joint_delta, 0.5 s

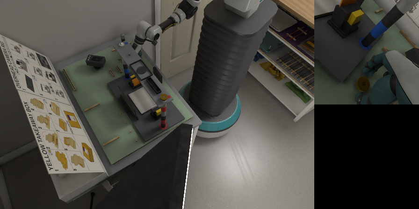R joints 5 18 90 17 -58 2, 476 -347 832, 0 0 -100, 100 -3 0, 45, tips 15 17 124, 23 77 126, 7 77 125, -10 41 66, -22 39 60. Torso joints 447. Base. Camera 1110 427 1948, -38 -36 -85, -68 74 -1

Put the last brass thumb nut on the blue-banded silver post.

R499497492497509497488t500506500i500494500m500495500r500500500l500500500 B500500500
